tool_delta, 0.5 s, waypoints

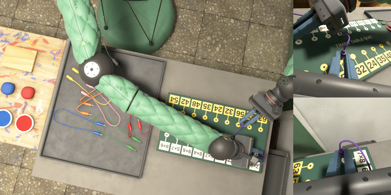R 421 1053 -86, 83 54 -17, -20 0 -98, 11. L 371 1048 37, -60 54 -59, -70 0 71, 10. Base. Camera 1137, 0 99 13, 100 0 0

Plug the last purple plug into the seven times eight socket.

R500500500500500500489 L501501502500500500490 B500500500
